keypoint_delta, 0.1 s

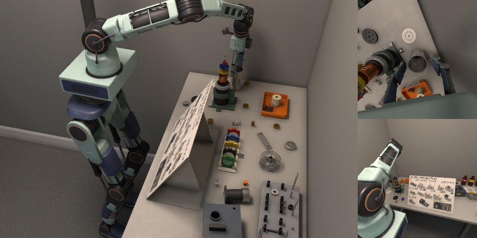R 268 992 1472, 0 100 1, 44 -1 90, 76. Base. Camera 1109, 0 66 75, 100 0 0

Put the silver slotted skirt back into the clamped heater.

R500499500517500535483501465 B500500500
